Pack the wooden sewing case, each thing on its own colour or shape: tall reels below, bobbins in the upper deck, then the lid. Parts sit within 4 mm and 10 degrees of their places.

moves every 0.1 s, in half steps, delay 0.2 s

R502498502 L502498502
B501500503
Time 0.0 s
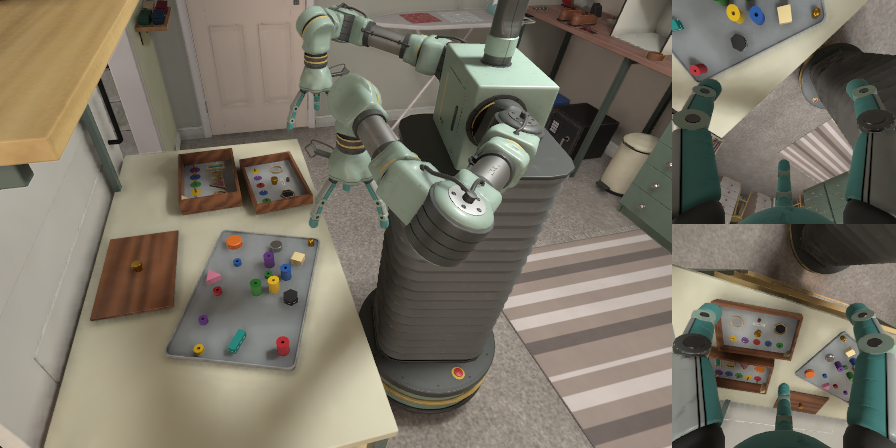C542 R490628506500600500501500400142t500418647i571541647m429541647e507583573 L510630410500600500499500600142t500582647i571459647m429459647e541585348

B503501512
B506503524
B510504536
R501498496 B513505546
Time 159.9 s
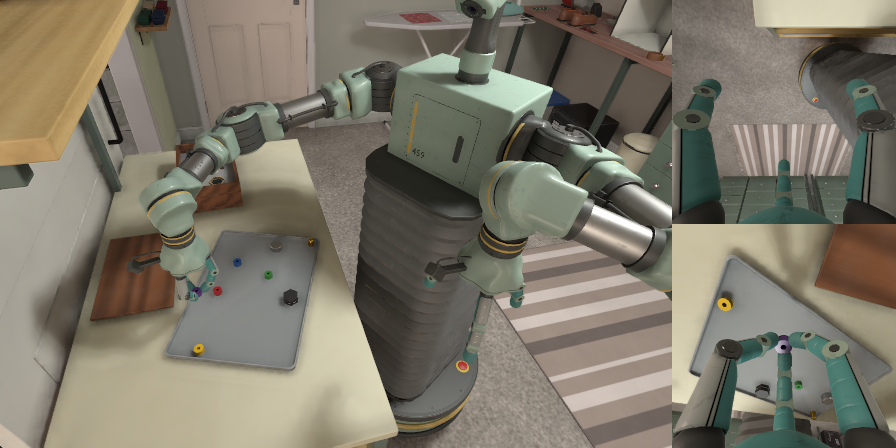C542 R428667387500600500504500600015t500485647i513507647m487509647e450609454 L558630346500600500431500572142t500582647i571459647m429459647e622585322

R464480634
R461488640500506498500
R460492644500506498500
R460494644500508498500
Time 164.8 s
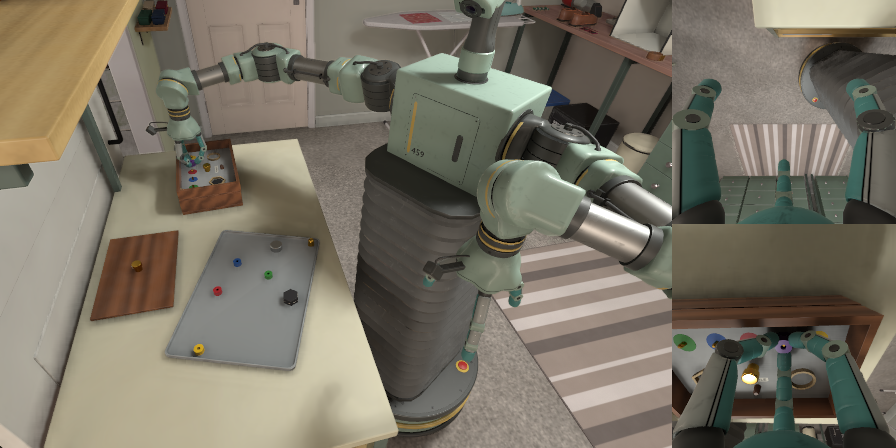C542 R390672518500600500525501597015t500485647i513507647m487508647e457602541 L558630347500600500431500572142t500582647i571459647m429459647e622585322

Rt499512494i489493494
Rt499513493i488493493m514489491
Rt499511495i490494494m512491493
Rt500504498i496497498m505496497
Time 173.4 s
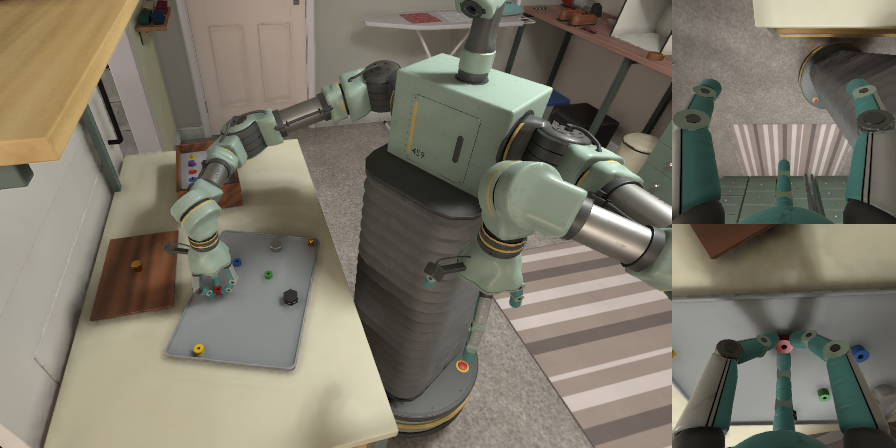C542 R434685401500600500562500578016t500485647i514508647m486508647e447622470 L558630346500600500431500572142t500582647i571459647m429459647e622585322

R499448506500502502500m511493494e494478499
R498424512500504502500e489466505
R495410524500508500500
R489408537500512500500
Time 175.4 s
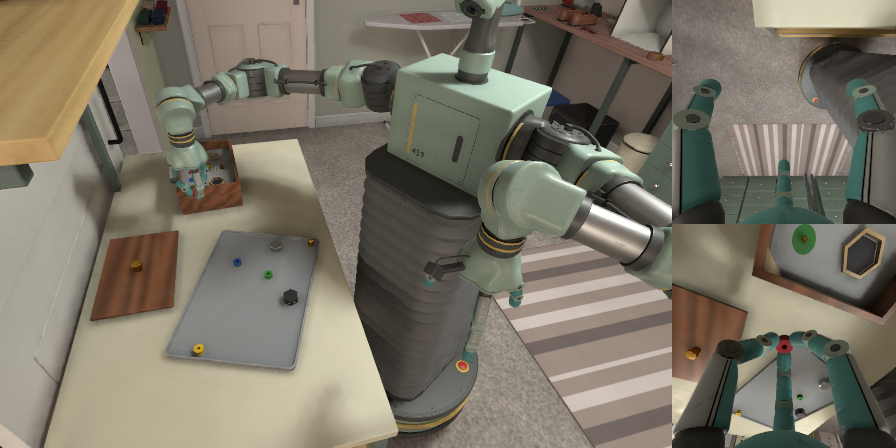C542 R410660465500600500600500507015t500485647i514508647m486508647e448607523 L558630347500600500431500572142t500582647i571459647m429459647e622585322

R451494637500544500500
R451496637500540500500
R454504629502536502500
R458514619502530502500i490496495
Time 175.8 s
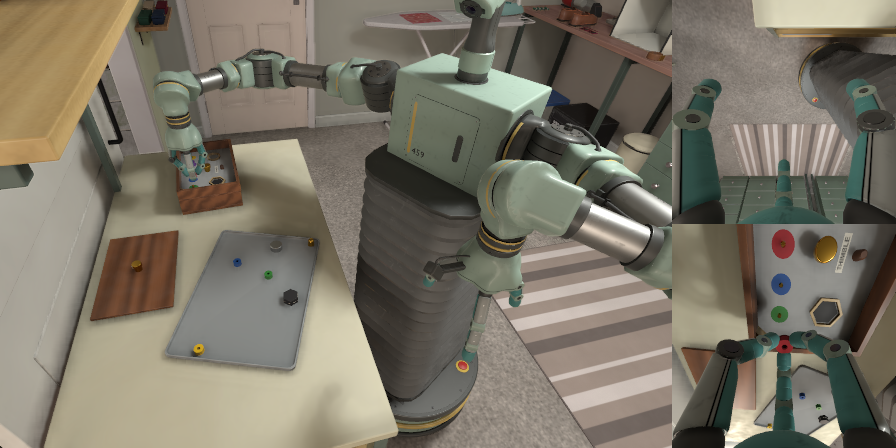C542 R402660487500600500598500481015t500485647i514508647m486508647e453604534 L558630347500600500431500572142t500582647i571459647m429459647e622585322

R467526594502522502500
R477532568500514500500
R489532539
R496526518
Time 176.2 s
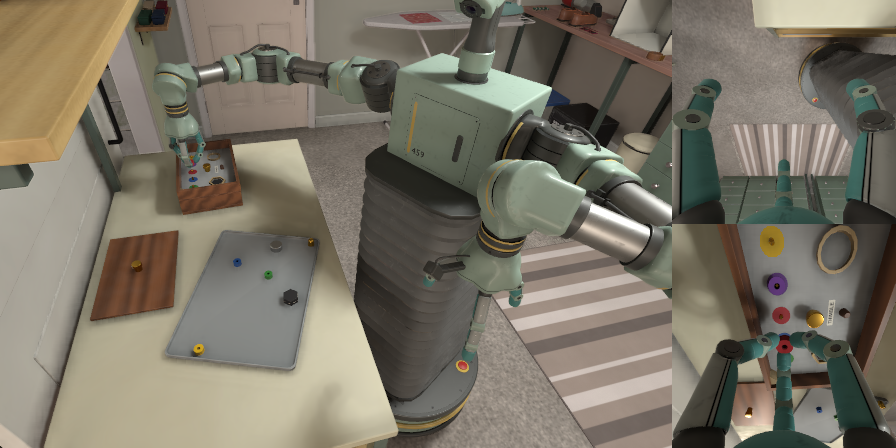C542 R395663504500600500594500466015t500485647i514508647m486508647e456603540 L558630347500600500431500572142t500582647i571459647m429459647e622585322

R501516506
hold
hold
R504498501
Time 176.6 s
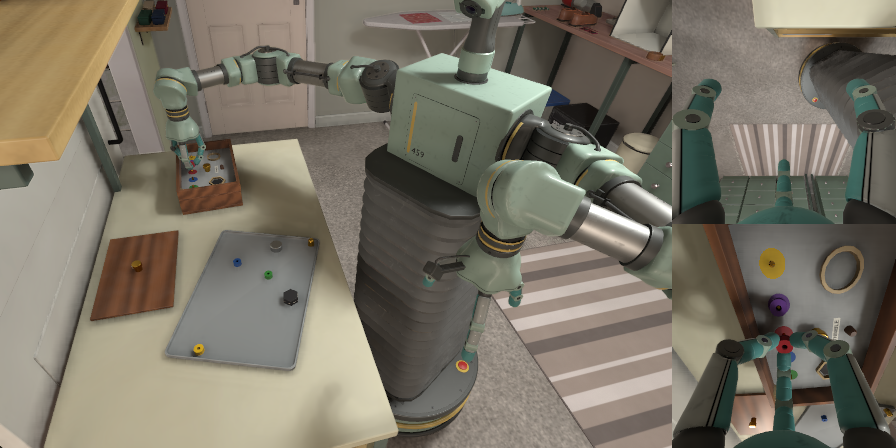C542 R393667508500600500593500464015t500485647i514508647m486508647e456604540 L558630347500600500431500572142t500582647i571459647m429459647e622585322

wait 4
R504496499
hold
R504496499
R504496499
Ri490494495
hold
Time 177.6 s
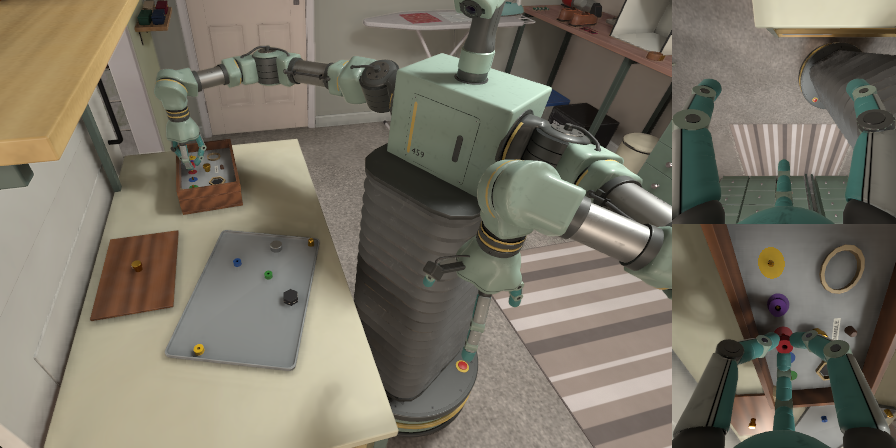C542 R394667508500600500593500464015t500485647i514508647m486508647e456604540 L558630347500600500431500572142t500582647i571459647m429459647e622585322

hold
R502498500
R502502500
R500506502
R500508502
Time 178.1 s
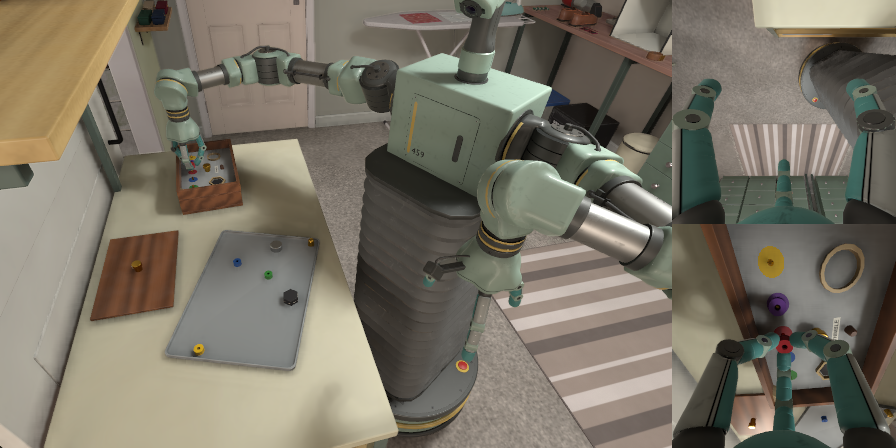C542 R394667508500600500593500464015t500485647i514508647m486508647e456604540 L558630347500600500431500572142t500582647i571459647m429459647e622585322

R502510502
R502510500
R504510499
R504510499
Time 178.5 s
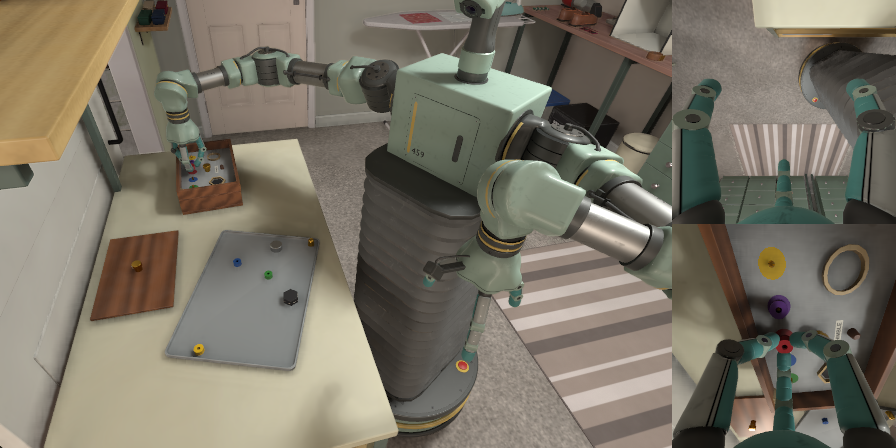C542 R393669508500600500593500464015t500485647i514508647m486508647e456605540 L558630347500600500431500572142t500582647i571459647m429459647e622585322

R504510501
hold
Rm512492493
hold
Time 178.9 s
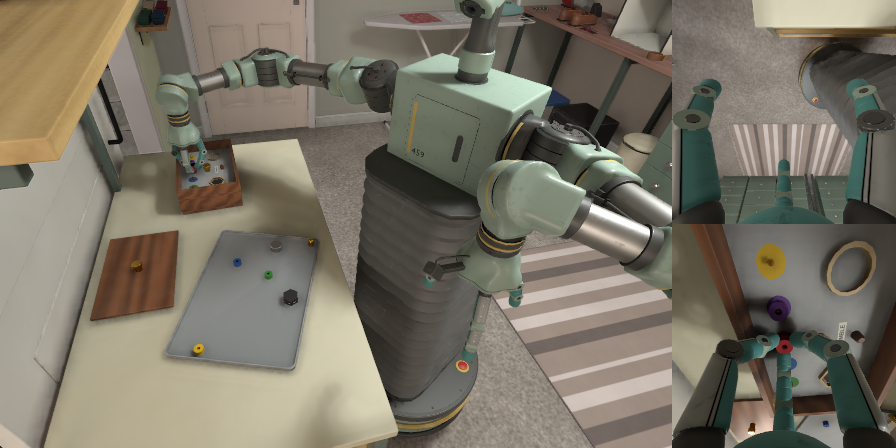C542 R393671508500600500593500464015t500485647i514508647m486508647e456605540 L558630347500600500431500572142t500582647i571459647m429459647e622585322

Rt499509496m513492493
Rt499509496i489494494
Rt499510496
Rt500506498i493496497m508495496
Rt500501500i499499500m501499500
